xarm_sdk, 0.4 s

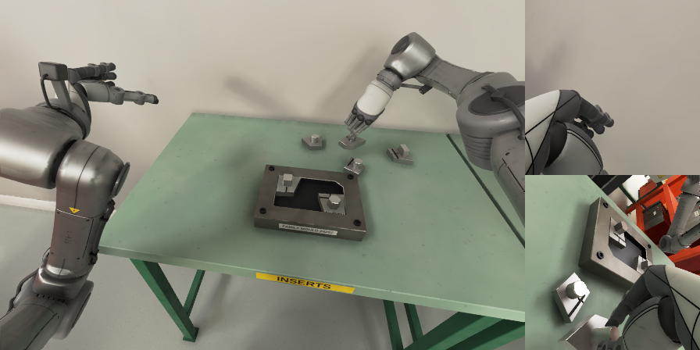R 765 -257 91, 30 21 -93, -79 61 -11, 4, tips 16 37 133, 17 65 135, 7 48 67, -12 47 60. L 602 263 301, 83 -50 -23, -54 -83 -16, 104, tips 9 10 133, 25 -112 135, 7 -113 135, -11 -113 131. Base. Camera 141 1 488, 74 1 -67, 2 -100 0
right.set_servo_cartesian([765.3, -257.0, 90.6, -173.1, 20.3, -125.1])
right.set_gripper_position(30)
right.move_thumb(16.4, 36.9, 133.5)
right.move_index(17.3, 65.2, 135.3)
right.move_middle(7.3, 48.3, 67.5)
right.move_ring(-11.5, 47.1, 60.0)
left.set_servo_cartesian([602.3, 263.2, 301.2, -145.1, -73.4, -66.8])
left.set_gripper_position(850)
left.move_thumb(8.8, 9.9, 133.1)
left.move_index(24.9, -112.5, 134.8)
left.move_middle(6.5, -112.5, 135.3)
left.move_ring(-11.3, -113.2, 131.3)
base.move(0.0, 0.0, 0.0)

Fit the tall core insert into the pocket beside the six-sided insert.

right.set_servo_cartesian([724.1, -234.7, 97.6, -173.5, 20.0, -92.1])
right.set_gripper_position(0)
right.move_thumb(20.2, 72.3, 115.7)
right.move_index(23.9, 29.5, 116.0)
right.move_middle(7.3, 48.3, 67.9)
right.move_ring(-11.1, 46.5, 60.1)
left.set_servo_cartesian([602.0, 263.7, 301.2, -144.9, -73.4, -67.1])
base.move(-0.1, -0.1, 0.0)
